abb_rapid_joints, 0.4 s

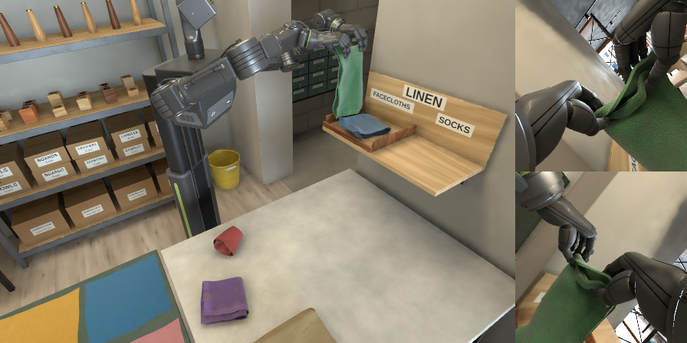R joints 117 -3 -92 89 41 -71 92, 538 205 583, 57 23 -79, 76 21 61, 2, tips 14 34 104, 17 49 105, 3 47 105, -11 42 102, -23 43 92. L joints 60 61 -23 107 77 -57 6, 576 274 582, 54 -29 -79, -70 37 -61, 4, tips 12 -34 103, 17 -51 106, 3 -50 106, -11 -44 102, -23 -46 92. Torso joints 831. Base. Camera 756 -932 907, -38 72 -58, 90 42 -8
T_ROB_R: MoveAbsJ [116.6,-3.2,-92.3,88.8,41.4,-71.5,91.6], vmax, fine, tool0;
T_ROB_R: g_MoveTo 1.7;
T_ROB_R: Set_thumb [13.6,33.9,103.7];
T_ROB_R: Set_index [17.0,49.4,105.4];
T_ROB_R: Set_middle [3.0,47.0,105.4];
T_ROB_R: Set_ring [-10.7,42.2,102.4];
T_ROB_R: Set_little [-23.0,43.3,92.1];
T_ROB_L: MoveAbsJ [59.7,60.9,-23.2,106.8,77.0,-57.4,6.4], vmax, fine, tool0;
T_ROB_L: g_MoveTo 4.3;
T_ROB_L: Set_thumb [12.0,-33.5,103.1];
T_ROB_L: Set_index [17.4,-50.5,105.6];
T_ROB_L: Set_middle [3.3,-50.4,105.8];
T_ROB_L: Set_ring [-10.7,-44.1,102.3];
T_ROB_L: Set_little [-23.4,-45.5,92.0];
Set_torso [830.6];
Set_base [0.0,0.0,0.0];

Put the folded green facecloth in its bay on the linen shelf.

T_ROB_R: MoveAbsJ [115.1,-0.3,-92.7,88.0,41.3,-68.5,89.3], vmax, fine, tool0;
T_ROB_R: g_MoveTo 0.0;
T_ROB_R: Set_thumb [14.3,43.4,100.7];
T_ROB_R: Set_index [16.8,41.7,102.8];
T_ROB_R: Set_middle [3.4,43.5,103.6];
T_ROB_R: Set_ring [-10.8,42.1,102.4];
T_ROB_R: Set_little [-22.6,44.0,92.1];
T_ROB_L: MoveAbsJ [63.6,55.4,-26.8,102.8,73.3,-59.0,6.6], vmax, fine, tool0;
T_ROB_L: g_MoveTo 0.0;
T_ROB_L: Set_thumb [13.3,-41.9,100.1];
T_ROB_L: Set_index [17.1,-44.1,103.3];
T_ROB_L: Set_middle [3.6,-45.8,103.8];
T_ROB_L: Set_ring [-10.7,-44.0,102.4];
T_ROB_L: Set_little [-23.4,-46.0,92.0];
